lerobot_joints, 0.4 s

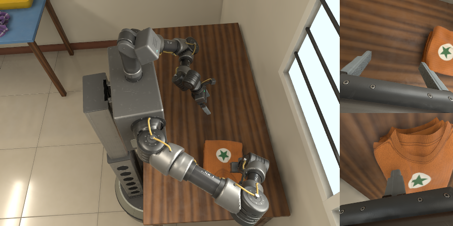R joints 82 46 -116 106 -46 -6 68, 462 -261 101, 4 28 -96, -98 21 3, 0. L joints 52 25 -104 138 68 -109 -150, 393 98 187, 42 -16 -89, -22 -97 7, 110. Torso joints 835. Base. Camera 95 -693 1427, 6 53 -85, 98 -18 -4
{"right_j1.pos": 82.5, "right_j2.pos": 46.3, "right_j3.pos": -115.9, "right_j4.pos": 106.5, "right_j5.pos": -46.2, "right_j6.pos": -6.3, "right_j7.pos": 67.7, "right_grip.pos": 0, "left_j1.pos": 52.2, "left_j2.pos": 25.3, "left_j3.pos": -104.5, "left_j4.pos": 137.7, "left_j5.pos": 68.5, "left_j6.pos": -109.2, "left_j7.pos": -149.9, "left_grip.pos": 100, "t1.pos": 835.3, "forward.pos": 0.0, "left.pos": 0.0, "turn_left.pos": 0.0}

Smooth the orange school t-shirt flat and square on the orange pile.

{"right_j1.pos": 80.1, "right_j2.pos": 44.6, "right_j3.pos": -117.4, "right_j4.pos": 103.4, "right_j5.pos": -43.0, "right_j6.pos": -6.8, "right_j7.pos": 66.1, "right_grip.pos": 0, "left_j1.pos": 52.2, "left_j2.pos": 25.3, "left_j3.pos": -104.5, "left_j4.pos": 137.7, "left_j5.pos": 68.4, "left_j6.pos": -109.3, "left_j7.pos": -149.9, "left_grip.pos": 100, "t1.pos": 835.1, "forward.pos": 0.0, "left.pos": 0.0, "turn_left.pos": 0.0}
